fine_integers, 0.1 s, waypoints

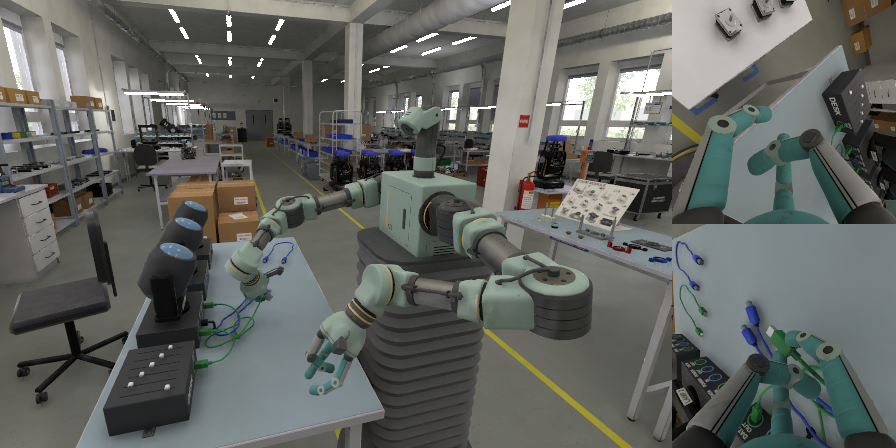R 517 -152 927, -25 -60 -76, 29 70 -65, 22, tips 0 29 102, 14 2 149, -14 2 149. L 465 378 1018, 64 0 -77, 77 0 64, 35, tips 0 -28 102, 21 -12 147, -21 -13 147. Base. Camera 574 932 1505, -27 -92 -29, -96 28 1
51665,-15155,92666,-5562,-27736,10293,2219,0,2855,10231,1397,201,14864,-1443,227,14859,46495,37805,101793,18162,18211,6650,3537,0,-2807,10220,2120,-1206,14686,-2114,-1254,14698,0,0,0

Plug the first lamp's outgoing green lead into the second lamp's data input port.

53716,-18869,92666,257,-29571,11115,781,0,2842,10145,-465,20,14038,527,-81,14004,46564,37847,101848,18107,18311,6669,3551,0,-2810,10110,2149,-1114,14796,-2085,-1168,14669,11,78,3
